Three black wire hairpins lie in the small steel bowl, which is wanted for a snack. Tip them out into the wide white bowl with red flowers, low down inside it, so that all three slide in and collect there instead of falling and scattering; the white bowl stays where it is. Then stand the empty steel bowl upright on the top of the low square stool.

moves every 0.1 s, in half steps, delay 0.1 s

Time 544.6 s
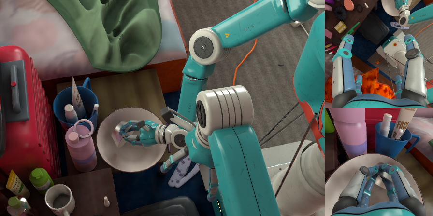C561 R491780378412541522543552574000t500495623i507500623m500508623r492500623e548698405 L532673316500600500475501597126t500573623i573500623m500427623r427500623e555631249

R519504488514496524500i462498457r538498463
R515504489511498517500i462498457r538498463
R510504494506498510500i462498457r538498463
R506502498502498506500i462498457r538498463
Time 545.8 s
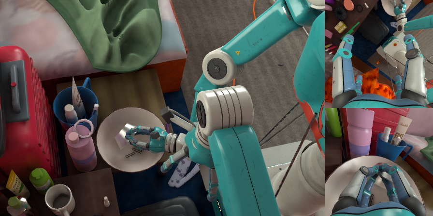C561 R495779375406526524534550579000t500495623i507500623m500508623r492500623e557704396 L532673316500600500475500597126t500573623i573500623m500427623r427500623e555631249

R490478508485518478500i462498457r538498464e449460538
R489476511482520477500i462498457r538498464
R488474513480522478500i462498457r538497463
R490476513478524479500i462498457r538497463
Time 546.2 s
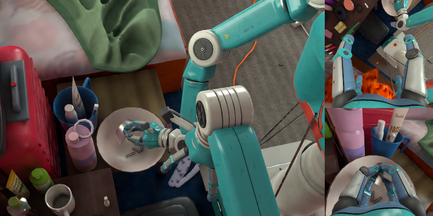C561 R493775377416544532553552567000t500495623i507500623m500508623r492500623e547697404 L532673316500600500475500597126t500573623i573500623m500427623r427500623e555632249

R491478515478526479500i462498457r538497463
R492478518477526481500i462498457r538497464
R496480521478526483500i462498457r538497464
R498482522478526483500i462498457r538497464
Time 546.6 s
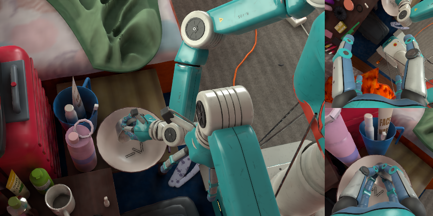C561 R492770381431561538572552547000t500495623i507500623m500508623r492500623e541690413 L532673316500600500475500597126t500573623i573500623m500427623r427500623e555632249

R499482524477526486500i462498457r538497464
R500484526475528486500i462498457m501463463r538497464
R502486527476528488500i462498456m501463463r537497463
R503486529477528490500i462498456m501463463r537497463
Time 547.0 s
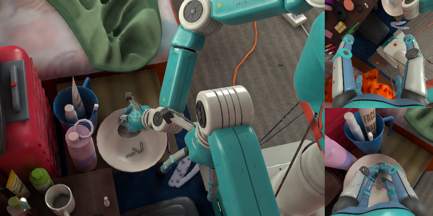C561 R492766386446575538584549522000t500495623i507500623m500508623r492500623e540686421 L532673316500600500475500597126t500573623i573500623m500427623r427500623e555632249

R507488532477530490500i462498456m501463463r537497463
R507490534477530492500i462498456m501463463r537497463
R510492535476530495500i462498456m501463463r537497463
R513492536474530495500i462498456m501463463r537497464
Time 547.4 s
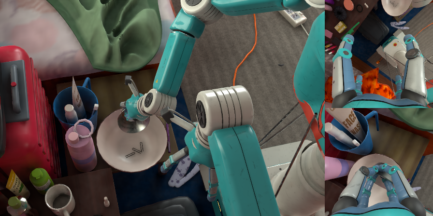C561 R493764393460585535589545495000t500495623i507500623m500508623r492500623e541682430 L532673316500600500475500597126t500573623i573500623m500427623r427500623e555632249

R513494538475530497500i462498456m501463463r537497464
R513496538476530499500i462498456m501463463r537497464
R517500541476530499500i462498456m501463463r537497464
R517500543477530501500i462498456m501463464r537497464
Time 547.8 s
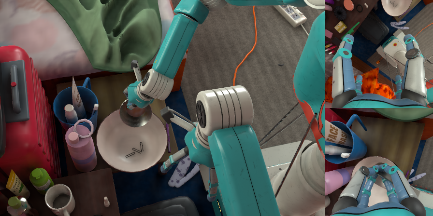C561 R496763401468591527586539467000t500495623i507500623m500508623r492500623e545680440 L532673316500600500475500597126t500573623i573500623m500427623r427500623e555632249

R519502542477530503500i462498456m501463464r537497464
R521504541476530504500i462498456m501463464r537497464
R522506543476530505500i462498456m501463464r537497464
R522508543476530505500i461498456m501463464r537497464
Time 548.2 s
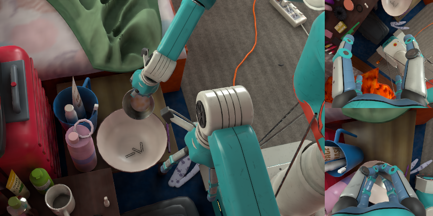C561 R500763410472594517575533442000t500495623i507500623m500508623r492500623e551678450 L532673316500600500475500597126t500573623i573500623m500427623r427500623e555632249

R524510542477530507500i461498456m501463464r537497464
R526512541480530508500i461498456m501463464r537497464
R527514541480530510500i461498456m501463464r537497464
R527516539479532513500i461498456m501463464r537497464
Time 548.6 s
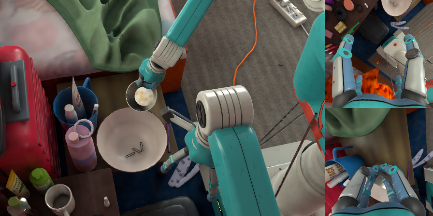C561 R505765418470595508557525422000t500495623i507500623m500508623r492500623e560676459 L532673316500600500475500597126t500573623i573500623m500427623r427500623e555632249

R526520537481532512500i461498456m501463464r537497464
R527522534481530512500i461498456m501463464r537497464
R526524532483530516500i461498456m501463464r537497464
R527528530483532516500i461498456m501463464r537497464
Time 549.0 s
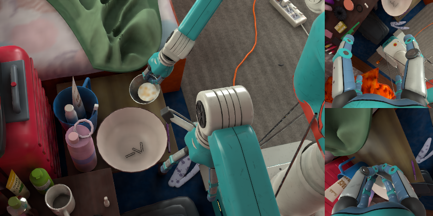C561 R511769426463593503535517408000t500495623i507500623m500508623r492500623e570676465 L532673316500600500475500597126t500573623i573500623m500427623r427500623e555632249

R526534526485532515500i461498456m501463464r537497464
R524538521485530517500i461497456m501463464r537497464
R522546517486530519500i461497456m501463464r537497464
R519554514489532520500i461497455m501463464r537497464
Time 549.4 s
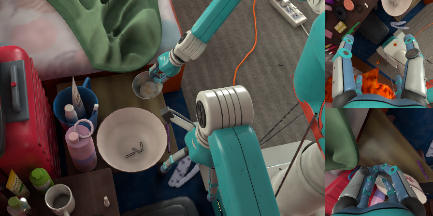C561 R516776431452588502511508401000t500495623i507500623m500508623r492500623e582682466 L532673316500600500475500597126t500573623i573500623m500427623r427500623e555632249

R513568510490530519500i461497455m501463464r537497464
R506578504490526519500i461497455m501463464r537497464
R499578498493518514500i461497455m501463464r537497464
R493566492497510508500i461497455m501463464r537497464 L502502499
